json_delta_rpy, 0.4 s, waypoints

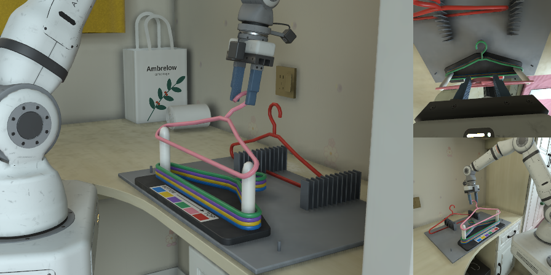R 475 305 232, -17 -6 -98, 36 -93 0, 49. Base. Camera 225 -839 413, 14 96 -22, 99 -15 0

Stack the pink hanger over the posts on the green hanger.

{"arm": {"position": {"x": 32.9, "y": 11.6, "z": -97.9}, "rotation": {"roll": 8.3, "pitch": -21.0, "yaw": -1.7}, "grip": 0.36}}
